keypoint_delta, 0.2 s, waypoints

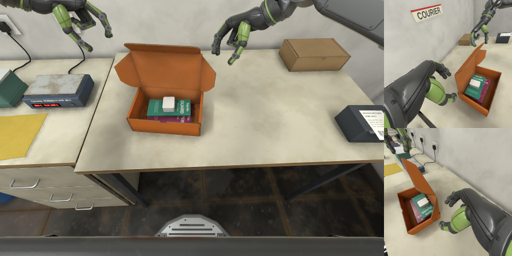R 94 291 464, -39 87 -30, -54 5 84, 50, tips 14 14 124, 24 79 125, 6 79 125, -10 40 66, -21 39 60. L -254 242 459, 42 90 -12, -63 19 -75, 49, tips 15 -15 124, 24 -79 126, 6 -79 126, -10 -40 66, -21 -39 60. Base. Head 0 55. Camera 515, 0 82 57, 100 0 0

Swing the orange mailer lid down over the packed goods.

R490504513529501490506504484t500500500i499500500m500500500r500500500l500500500 L508519537473491466490509465t500500500i500500500m500500500r500500500l500500500 B500500500 E499499
